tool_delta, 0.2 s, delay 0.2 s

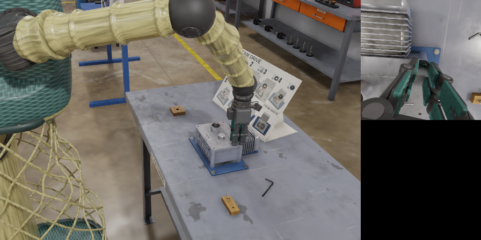R 238 779 1159, 0 100 -1, 10 -1 -99, 19. Base. Camera 1757, 1 52 86, 100 -3 0

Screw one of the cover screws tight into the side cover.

R503510501500500425500 B500500500
